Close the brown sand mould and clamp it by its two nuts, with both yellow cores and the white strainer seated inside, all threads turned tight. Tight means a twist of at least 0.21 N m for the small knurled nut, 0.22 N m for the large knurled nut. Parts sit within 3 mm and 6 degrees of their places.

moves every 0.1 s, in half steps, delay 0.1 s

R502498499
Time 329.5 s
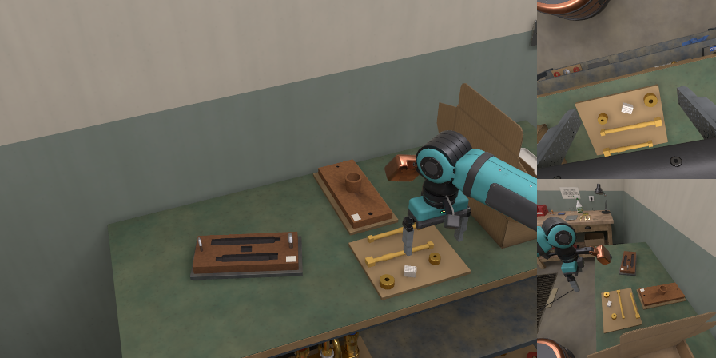C537 R570724473500600500404500472110

R498502505500508500500
R496510518500520500460
R491524537500538500460
R485536556500554500460
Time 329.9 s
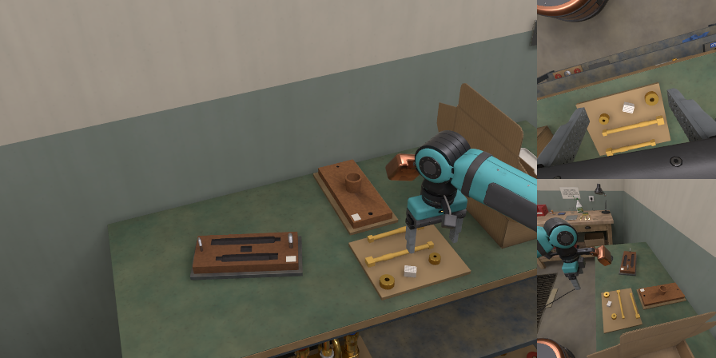C537 R569726476500600500402500481070

R481546568500568500465
R478552576500576500500
R476556580500580500500
R478558583500582500500
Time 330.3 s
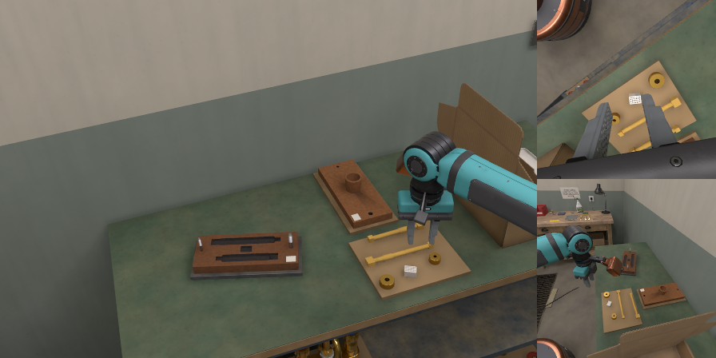C537 R565734488500600500402500522035

R476562584502582499500
R476564584502582499500
R476570584502582499500
R478576583500582500500
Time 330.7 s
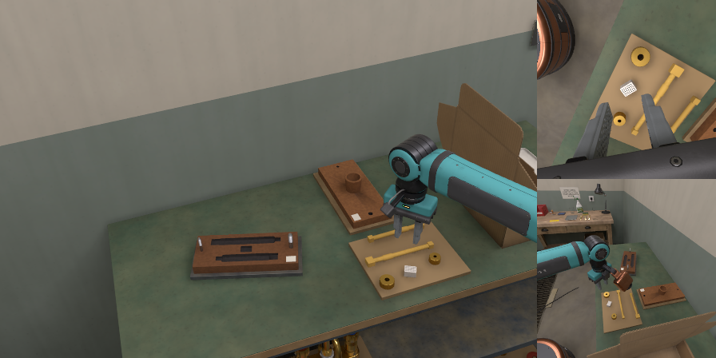C537 R561745502500600500423500564035

R478584581500580500500
R478590576500576500500
R483592564502564499500
R487590551502550499500
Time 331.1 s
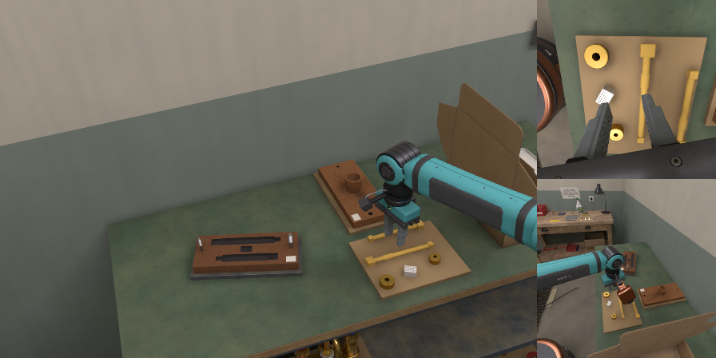C537 R557760515500600499458501591035

R492576532503534501500
R496560518501520502500
R499540507
hold
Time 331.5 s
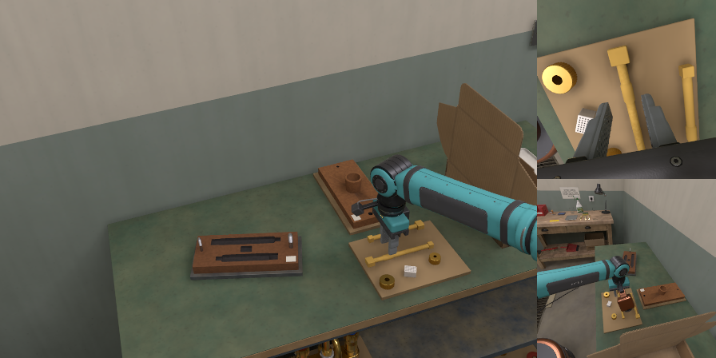C537 R556772519500600500472500596035

hold
R502498499
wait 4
R503494498
R505494497
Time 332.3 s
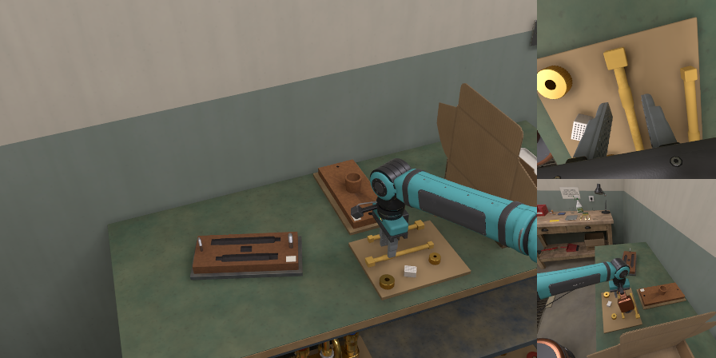C537 R556773519500600500472500596035

hold
hold
hold
R502500499
R500512500
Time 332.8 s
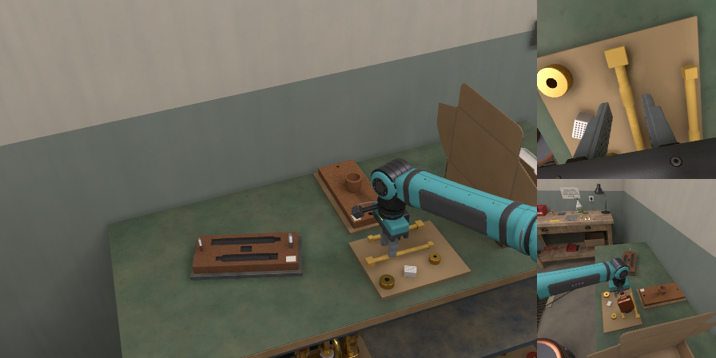C537 R556772519500600500472500596035

R500528500
R499536498
R501534497
hold
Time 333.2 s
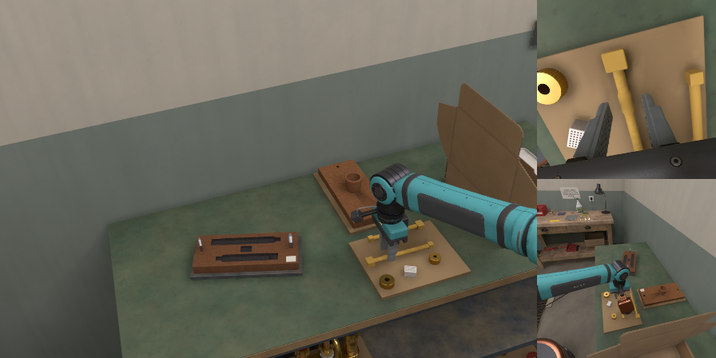C537 R556778519500600500472500596035

R503508498
hold
hold
hold
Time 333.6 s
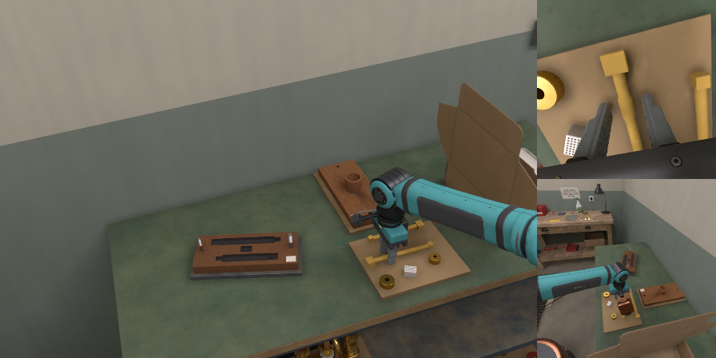C537 R556779519500600500472500596035

R502496499500500500476
hold
hold
hold
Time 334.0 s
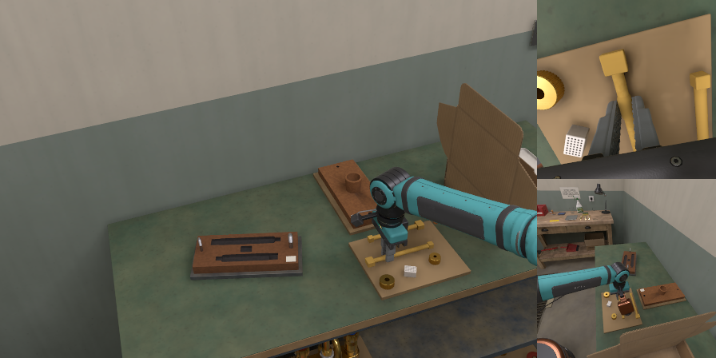C537 R556779519500600500472500596015

R502494499
R502476499
R502454503500502500500
R496426518500508500500
R488408541500516500500
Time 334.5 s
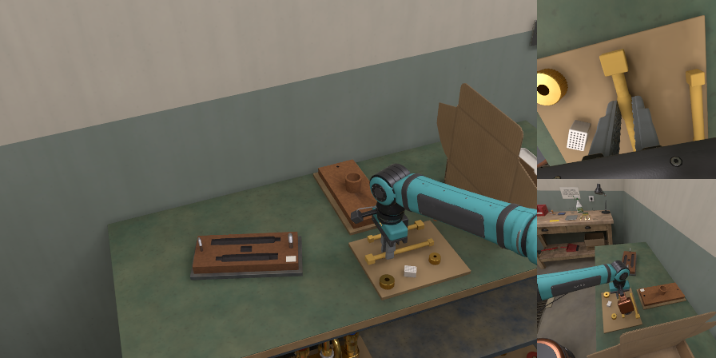C537 R556774520500600500474500596015

R478408572500528500500
R470418599500540500500
R466438620500548500500
R462454629500552500500
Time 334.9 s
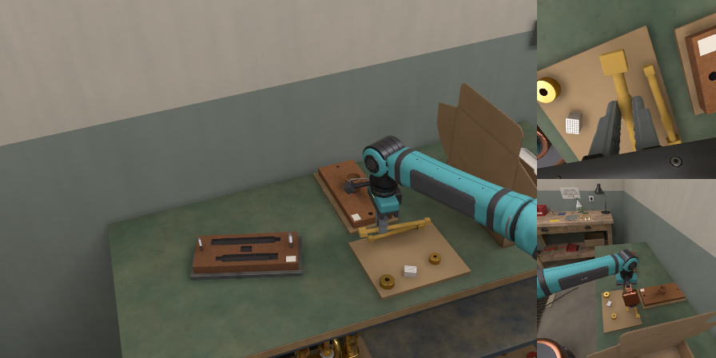C537 R551760534500600500493500600015

R463470626500552500500
R465482618500548500500
R470490603503542501500
R475494587503536501500
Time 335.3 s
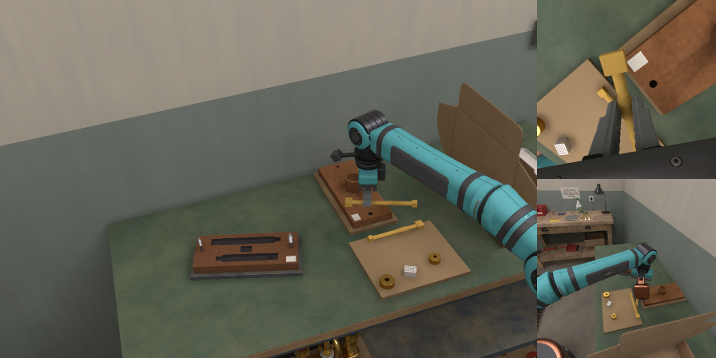C537 R545756554501600499520500598015

R481496565501528502500
R486496549500520500500
R493496529500512500500
hold
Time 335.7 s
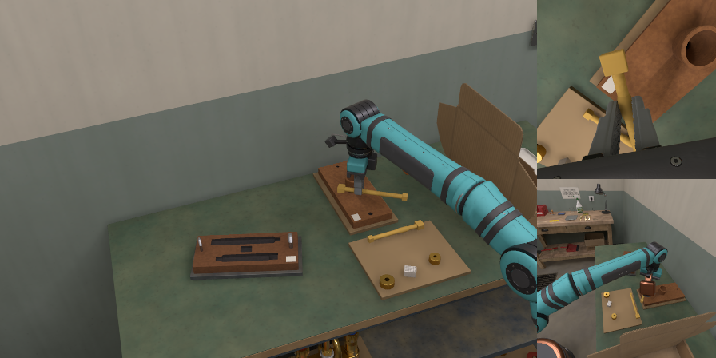C537 R542756563500600500533500594015

hold
hold
hold
B501500501
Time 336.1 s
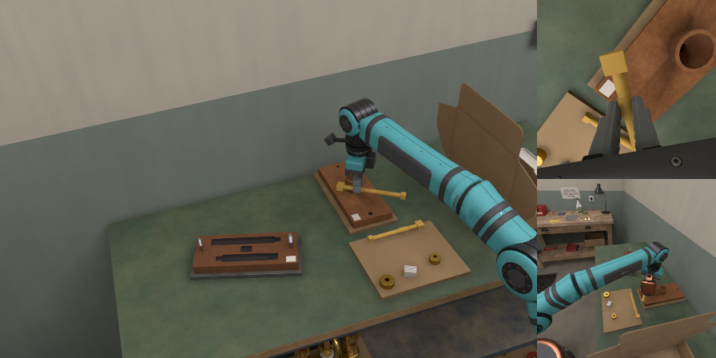C537 R541756564500600500534500594015

R502498499 B507503507
B517510518
B530517531
B542524543
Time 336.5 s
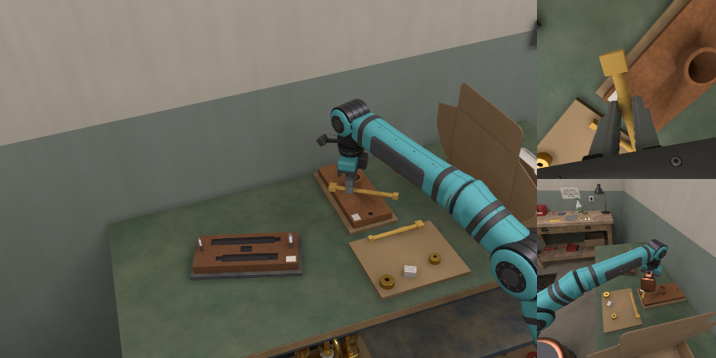C537 R528756563500600500530500595015

B550528552
B554532556
B554532556
B550530553
